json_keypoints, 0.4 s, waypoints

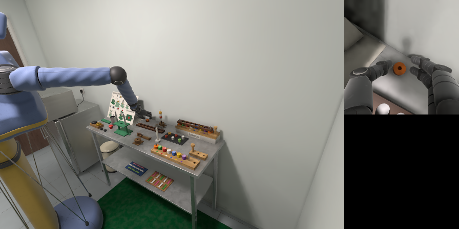R 955 -10 899, 59 34 -73, 66 -72 20, 44, tips 0 -34 177, 15 32 178, -15 33 178. Base. Camera 197 -1514 1702, 53 73 -43, 79 -61 -8
{"arm": {"points": [883.7, -50.9, 986.3, 933.6, 12.9, 892.3, 975.6, -33.1, 904.8], "thumb": [0.0, -33.7, 176.9], "index": [15.2, 31.9, 178.5], "middle": [-15.2, 32.6, 178.1]}, "base": [0.0, 0.0, 0.000]}

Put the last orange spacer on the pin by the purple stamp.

{"arm": {"points": [884.1, -50.9, 966.7, 938.8, 8.0, 874.2, 971.6, -28.0, 884.0], "thumb": [0.0, -25.2, 176.2], "index": [15.2, 24.2, 177.7], "middle": [-15.2, 25.4, 177.8]}, "base": [-0.1, -0.1, 0.000]}
